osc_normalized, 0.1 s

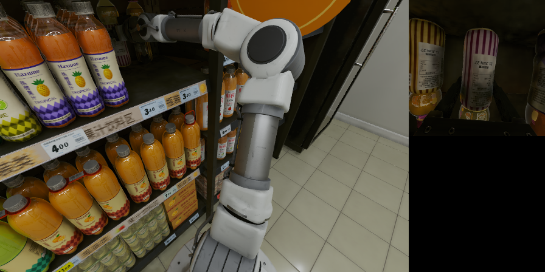R 707 -143 1213, 97 14 -18, -14 99 0, 61. Camera -17 83 1340, 56 -51 -65, -67 -74 0

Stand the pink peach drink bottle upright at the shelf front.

[0.000, 0.000, 0.000, 0.000, 0.000, 0.000, -0.28]
